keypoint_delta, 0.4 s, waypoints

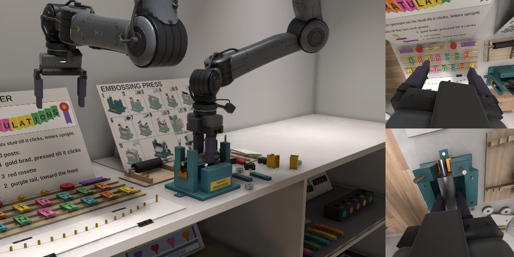R 34 322 1192, 0 100 0, -71 0 71, 31. L -337 160 1120, -7 99 7, 88 3 46, 94. Base. Camera 413, 0 20 98, 100 -1 0

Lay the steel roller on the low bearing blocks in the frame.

R500507501478499522522499478 L500500500 B500500500
